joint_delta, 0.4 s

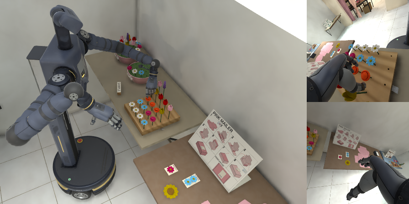R joints 93 107 -50 120 -79 91 -163, 330 -461 496, 0 0 -100, 100 0 0, 96, tips 15 -12 123, 21 106 124, 4 106 125, -13 107 122, -28 104 102. L joints 52 37 -60 78 95 -76 -72, 526 157 120, -1 1 -100, 18 98 1, 38, tips 15 -10 124, 15 -83 126, 6 -44 74, -10 -40 66, -21 -39 60. Torso joints 818. Base. Camera 486 -1147 1321, 4 71 -70, 100 0 7

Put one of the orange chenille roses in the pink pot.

R500500500500500500500500t500500500 L477483499467492523466499t499500500m500500500r500500500l500500500 B500500500
